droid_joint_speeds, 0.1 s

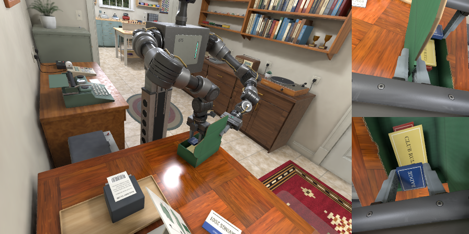R joints 89 26 -114 110 -64 -9 78, 453 -176 112, 0 5 -100, 100 6 0, 44. L joints 61 23 -86 88 -30 8 53, 516 -60 145, 1 -87 -50, -100 -1 0, 8. Torso joints 786. Base. Camera 874 -783 668, -59 62 -52, 66 74 13

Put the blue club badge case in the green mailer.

[-0.27, -0.21, -0.04, -0.33, 0.12, -0.15, -0.11, 0.66, 0.00, -0.01, 0.00, 0.00, 0.00, 0.00, 0.00, 0.96, 0.000, 0.000, 0.000, 0.00]
